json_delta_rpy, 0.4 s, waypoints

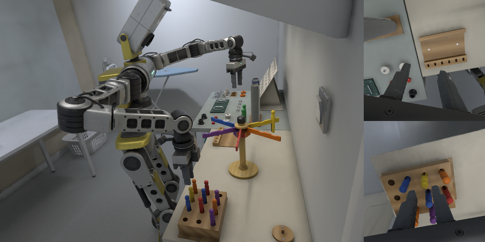R 245 -447 141, 0 0 -100, 29 96 0, 25. L 517 98 282, 1 0 -100, -66 -75 0, 45. Base. Camera 301 -1077 628, -7 91 -40, 99 2 -13

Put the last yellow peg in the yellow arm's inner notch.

{"right": {"position": {"x": 0.4, "y": -0.6, "z": -68.6}, "rotation": {"roll": -0.1, "pitch": 0.0, "yaw": -0.3}}, "left": {"position": {"x": 0.1, "y": 0.0, "z": -0.2}}}
